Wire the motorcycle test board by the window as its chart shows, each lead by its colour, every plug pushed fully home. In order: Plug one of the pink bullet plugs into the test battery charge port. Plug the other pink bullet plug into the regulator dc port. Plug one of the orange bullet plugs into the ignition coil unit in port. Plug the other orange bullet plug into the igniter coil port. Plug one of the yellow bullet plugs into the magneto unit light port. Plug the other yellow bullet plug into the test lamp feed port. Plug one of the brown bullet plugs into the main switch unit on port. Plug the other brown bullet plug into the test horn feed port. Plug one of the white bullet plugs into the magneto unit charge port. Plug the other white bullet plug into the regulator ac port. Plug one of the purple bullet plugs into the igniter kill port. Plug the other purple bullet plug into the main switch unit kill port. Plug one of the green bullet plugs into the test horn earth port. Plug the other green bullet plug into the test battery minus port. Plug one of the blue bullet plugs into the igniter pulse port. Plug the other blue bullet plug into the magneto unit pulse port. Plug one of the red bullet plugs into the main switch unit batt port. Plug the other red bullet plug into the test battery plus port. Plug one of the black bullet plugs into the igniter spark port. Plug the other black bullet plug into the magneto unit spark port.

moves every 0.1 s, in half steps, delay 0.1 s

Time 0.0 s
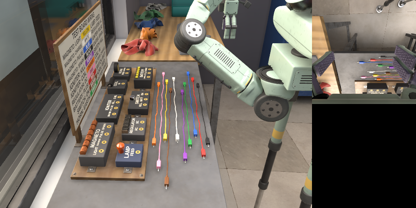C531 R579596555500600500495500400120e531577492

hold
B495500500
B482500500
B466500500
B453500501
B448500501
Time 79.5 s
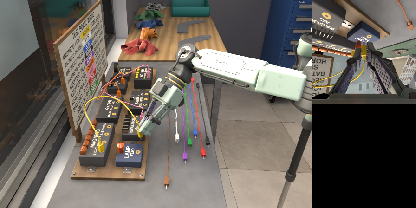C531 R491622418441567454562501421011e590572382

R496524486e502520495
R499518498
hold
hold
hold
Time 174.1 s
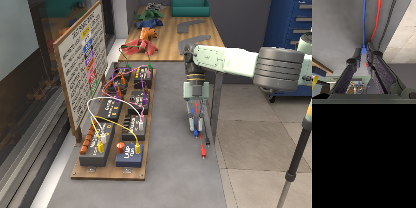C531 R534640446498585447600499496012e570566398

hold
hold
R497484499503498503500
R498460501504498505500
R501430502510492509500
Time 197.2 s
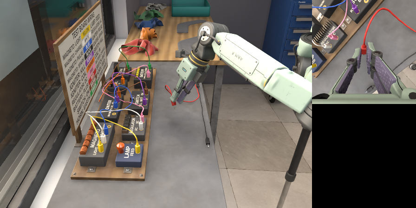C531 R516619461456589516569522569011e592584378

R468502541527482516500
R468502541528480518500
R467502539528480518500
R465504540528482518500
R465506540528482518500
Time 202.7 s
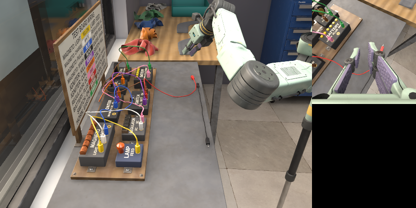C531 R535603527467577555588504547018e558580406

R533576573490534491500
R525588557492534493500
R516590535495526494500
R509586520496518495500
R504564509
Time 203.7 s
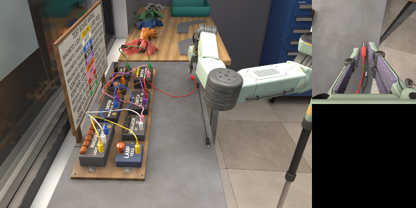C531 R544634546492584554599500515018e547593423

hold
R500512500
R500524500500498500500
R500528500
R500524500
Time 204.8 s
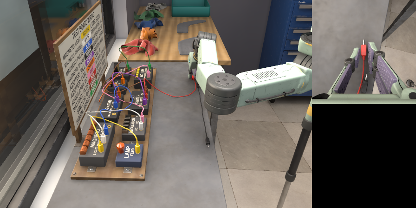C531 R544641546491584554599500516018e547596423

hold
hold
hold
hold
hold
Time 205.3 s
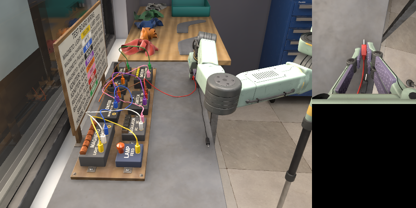C531 R544641546492584554599500516012e547596423

hold
hold
hold
R498482501496502502500
R496464502494506505500
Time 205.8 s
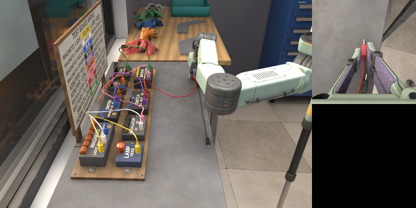C531 R544641546492584554599500516011e547596423

R494456501485512511500
R489460500481518515500
R486464502477520517500
R483466501475522518500
R480468500476522520500
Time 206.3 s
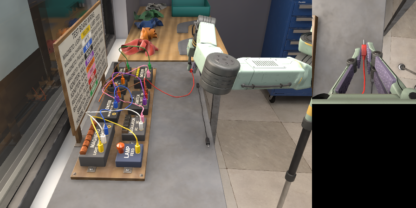C531 R541630546488590541599513501011e545584430

R479472496476522520500
R477474497475522518500
R475476498475522518500
R474480496476520520500
R472482497476520520500
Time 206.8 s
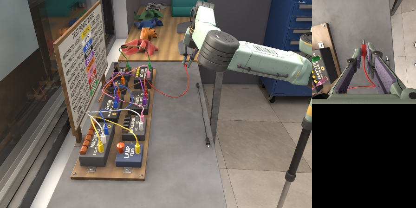C531 R535623545479595523593527476011e545571440

R472482497476522520500e502476534
R472486495478522519500e499492531
R470488496478520519500e494506531
R472488495475520518500e498496529
R472490495475522518500
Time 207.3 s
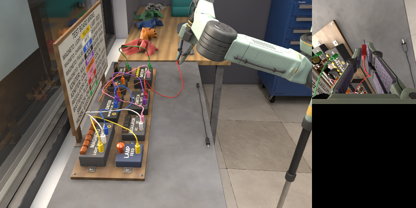C531 R526618544465593506579534449011e545567450

R470490496476522520500
R469492494476520520500
R471494493476522520500
R471494493476522520500e500498520
R469494494476522520500e494512516
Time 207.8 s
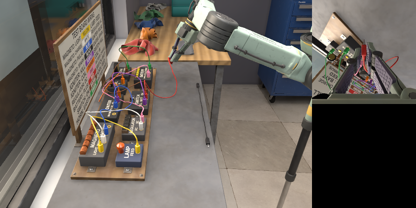C531 R518616543449586495561532427011e546562456

R469498494476522520500e497506512
R471500493476520520500
R471498493476522520500
R471498493477522517500
R471502493477522517500e498504501
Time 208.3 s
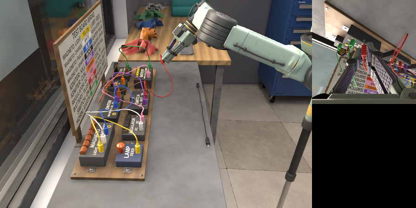C531 R511616541434575489541523412011e546561458

R468502492476522520500e493518499
R468504492476520520500e497510497
R467504491476520520500e500500496
R465508490477520517500e496508491
R460514489482518514500e491524484
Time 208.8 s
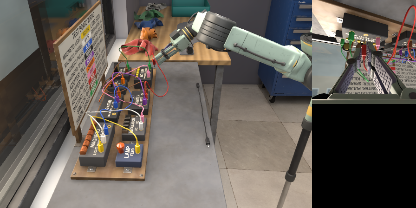C531 R501617538420559488519505402011e545563457

R472522491489512509500e491526489
R489524496
R500516500
hold
hold
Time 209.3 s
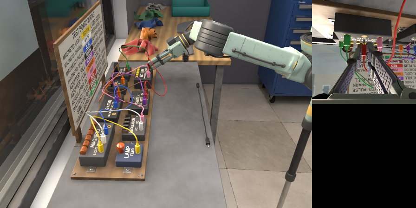C531 R498621537417555489513501401011e544567456

hold
R500504500
R500510500
R500514500498500501500
R500516500
R500518500499500498500
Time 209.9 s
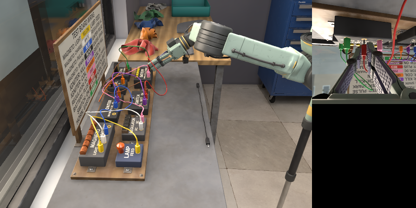C531 R498624537417554489513501401011e544568457

R500522500501500497500
R498530501502500495500
R498532501
R497530499
hold
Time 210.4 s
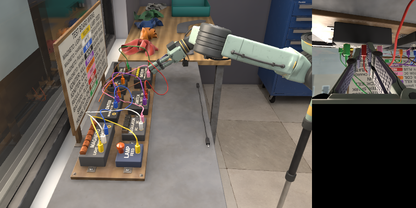C531 R498627537416554489514501401011e543570457

hold
R498514501498500496500
R500506500499500498510
R500504500499500498507
R500502500
hold
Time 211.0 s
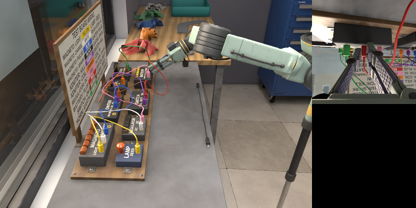C531 R498627537416554489514501401015e543570457

hold
hold
hold
hold
R516486502
R534470498
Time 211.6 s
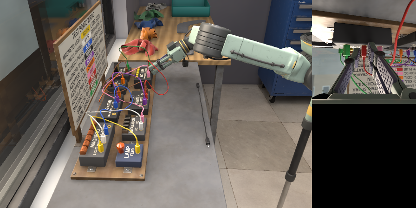C531 R498627537417554489514501401018e543569457

R549466472502490499500
R556472440505480496500e506486469
R552482420507472492500e505494458
R544490412509466491500e505500456
R538496413507462492500e504502459
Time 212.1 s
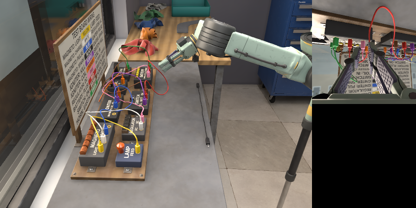C531 R510620527420557481525504403018e545565451

R535498412507462490500e511486462
R534500410507462490500e519472459
R535500408507460492500e518482452
R532502411509462490500e523480448
R532504409509462490500e530470445
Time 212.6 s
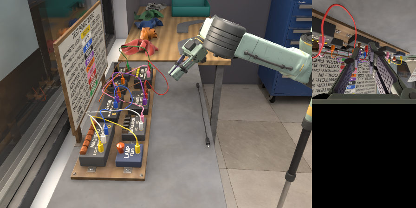C531 R520619504434565462556508417018e548562439

R533504406509460490500e530480440
R531506407509460490500
R529508408509462490500
R528508406507462490500
R529508408507462492500
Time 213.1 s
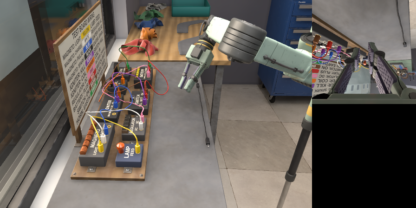C531 R528620479456573449581508442018e557559422

R529510408509462491500e550494430
R528512406509462490500e561482431
R529514408507464490500e561490435
R528518411507464492500
R527522409509464491500
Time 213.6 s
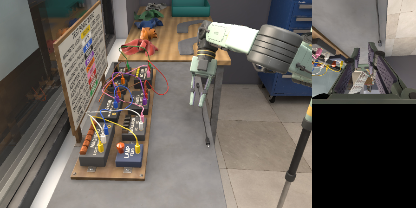C531 R537624452483581444597504476018e574558399

R526530416507472492500
R523538428504480494500
R515538456501490497500
R505530482
R501518497
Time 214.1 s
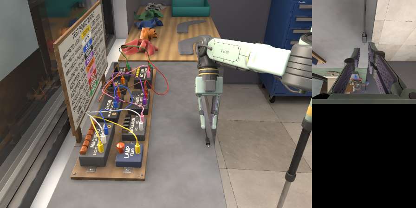C531 R542632435497584446600500495018e584564389

R500506500
hold
hold
R500512500
R500524500
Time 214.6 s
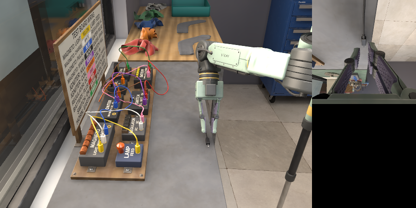C531 R542635435497584446600500495018e584564389

R500528500
R498524501500498500500
R500518500
R500514500
R500508500
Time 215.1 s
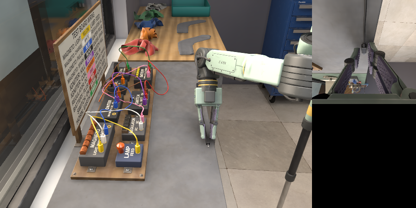C531 R542640435498584445600500496018e582567389

hold
R500502500500500500482
hold
hold
hold
hold
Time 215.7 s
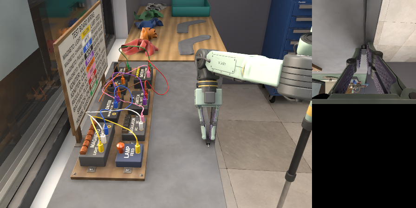C531 R543641435498584445600500496012e581567389

hold
hold
hold
hold
hold
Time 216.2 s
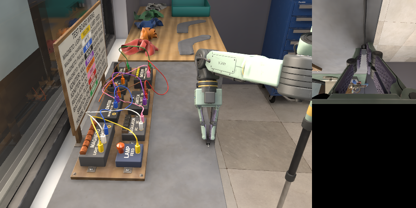C531 R542641435498584445600500496011e581567389

R498480501503500501500
R496456502505498502500
R493432499512492508500
R485420500519486513500
R477418504524482515500e544494476
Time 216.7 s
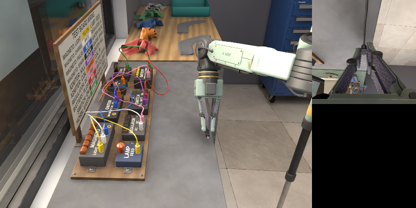C531 R541630435496587451600504500011e586564388

R472426506527480516500e533504481
R464432507527480516500e527502486
R458436510528480518500
R453442512528480518500
R449446514528480518500
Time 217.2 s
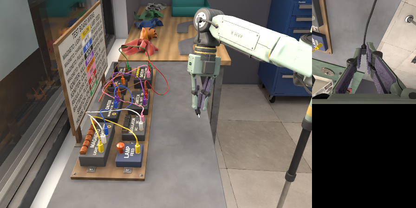C531 R532611437488596473596517520011e595563383

R446452516528482518500
R444458516528482518500
R442464517528480518500
R438466519528480518500
R436474520528482518500
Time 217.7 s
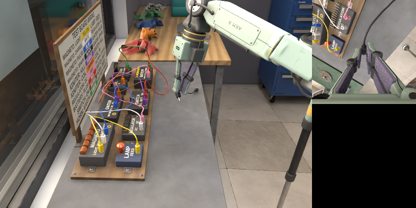C531 R517599441476597495587524543011e593565383

R435480522528482518500
R434484523528480518500
R432488524528480518500
R431496522526482519500
R432504524529482520500
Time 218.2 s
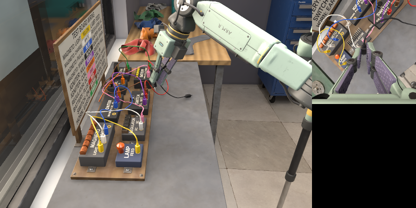C531 R499594447460591513574523564011e588570384

R434512523528480518500
R434518523528480518500
R436526524528480518500
R438534523529480520500
R442542522529480520500
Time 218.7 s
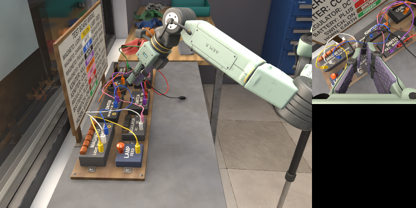C531 R481598453443578526557515581011e583581384

R448550521528482518500
R455560518528482518500e498580495
R463570515526480519500
R474576511523484516500
R484578509516490511500
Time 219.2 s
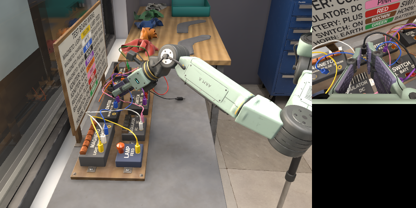C531 R468616458425558532540500592011e582604383

R495562504507494506500
R501540502
R503520501500500500500
hold
hold
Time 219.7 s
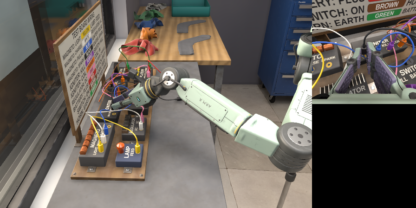C531 R467625458423555532537498593011e583612383

hold
hold
hold
hold
hold
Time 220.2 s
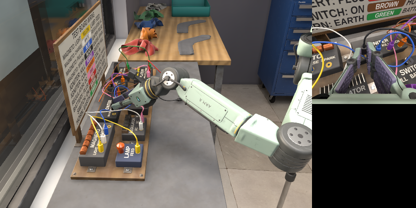C531 R467625458423555532537498593011e583612383

hold
hold
hold
R498504501
R500508500
